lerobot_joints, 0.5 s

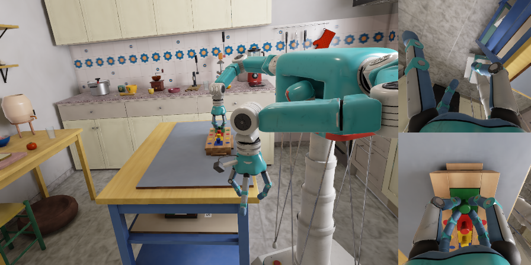R joints 38 90 -57 123 81 -71 -69, 332 -416 75, 0 -1 -100, -41 91 -1, 24, tips 0 -19 123, 18 0 123, 0 19 123, -19 0 123. L joints 69 63 -68 94 -93 85 9, 490 317 130, 0 0 -100, 81 -58 -1, 38, tips 0 25 123, 92 0 112, 0 -26 123, -96 0 109. Torso joints 519. Base. Camera 728 839 518, -20 -92 -34, -97 24 -9
{"right_j1.pos": 38.2, "right_j2.pos": 90.1, "right_j3.pos": -56.9, "right_j4.pos": 123.1, "right_j5.pos": 80.7, "right_j6.pos": -70.7, "right_j7.pos": -69.3, "right_grip.pos": 19, "right_thumb_x.pos": 0.0, "right_thumb_y.pos": -18.8, "right_thumb_z.pos": 122.8, "right_index_x.pos": 18.2, "right_index_y.pos": 0.0, "right_index_z.pos": 122.7, "right_middle_x.pos": 0.0, "right_middle_y.pos": 18.5, "right_middle_z.pos": 122.8, "right_ring_x.pos": -18.7, "right_ring_y.pos": 0.0, "right_ring_z.pos": 122.8, "left_j1.pos": 68.7, "left_j2.pos": 62.9, "left_j3.pos": -68.4, "left_j4.pos": 93.9, "left_j5.pos": -92.6, "left_j6.pos": 84.6, "left_j7.pos": 9.2, "left_grip.pos": 30, "left_thumb_x.pos": 0.0, "left_thumb_y.pos": 25.2, "left_thumb_z.pos": 122.8, "left_index_x.pos": 92.1, "left_index_y.pos": 0.0, "left_index_z.pos": 112.1, "left_middle_x.pos": 0.0, "left_middle_y.pos": -25.9, "left_middle_z.pos": 123.2, "left_ring_x.pos": -95.8, "left_ring_y.pos": 0.0, "left_ring_z.pos": 108.6, "t1.pos": 518.6, "forward.pos": 0.0, "left.pos": 0.0, "turn_left.pos": 0.0}

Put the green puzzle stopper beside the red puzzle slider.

{"right_j1.pos": 38.9, "right_j2.pos": 91.1, "right_j3.pos": -56.2, "right_j4.pos": 123.9, "right_j5.pos": 82.0, "right_j6.pos": -71.4, "right_j7.pos": -69.4, "right_grip.pos": 28, "right_thumb_x.pos": 0.0, "right_thumb_y.pos": -26.6, "right_thumb_z.pos": 122.7, "right_index_x.pos": 26.3, "right_index_y.pos": 0.0, "right_index_z.pos": 122.9, "right_middle_x.pos": 0.0, "right_middle_y.pos": 26.3, "right_middle_z.pos": 122.8, "right_ring_x.pos": -26.4, "right_ring_y.pos": 0.0, "right_ring_z.pos": 122.8, "left_j1.pos": 68.6, "left_j2.pos": 62.9, "left_j3.pos": -68.4, "left_j4.pos": 93.9, "left_j5.pos": -92.6, "left_j6.pos": 84.6, "left_j7.pos": 9.2, "left_grip.pos": 30, "left_thumb_x.pos": 0.0, "left_thumb_y.pos": 24.8, "left_thumb_z.pos": 122.8, "left_index_x.pos": 96.1, "left_index_y.pos": 0.0, "left_index_z.pos": 108.2, "left_middle_x.pos": 0.0, "left_middle_y.pos": -26.0, "left_middle_z.pos": 123.1, "left_ring_x.pos": -95.9, "left_ring_y.pos": 0.0, "left_ring_z.pos": 108.5, "t1.pos": 518.6, "forward.pos": 0.0, "left.pos": 0.0, "turn_left.pos": 0.0}
